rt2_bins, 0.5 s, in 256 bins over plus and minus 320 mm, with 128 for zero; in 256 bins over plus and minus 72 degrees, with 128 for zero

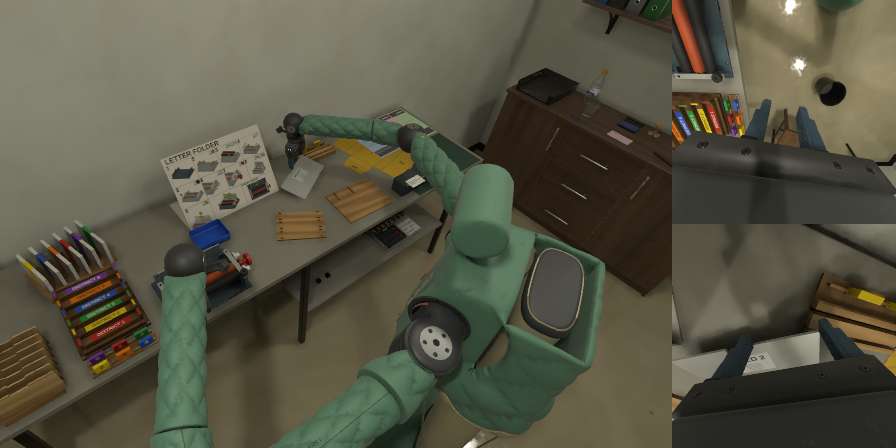R 937 -531 860, -1 -12 -99, 16 -98 12, 92. L 611 405 1105, -1 0 -100, -85 53 1, 36. Base. Camera 107 756 2052, 29 -63 -72, -86 -50 9

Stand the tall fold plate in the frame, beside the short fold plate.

0 119 126 145 134 127 128 66 128 128 128 128 128 128 171 128 128 128
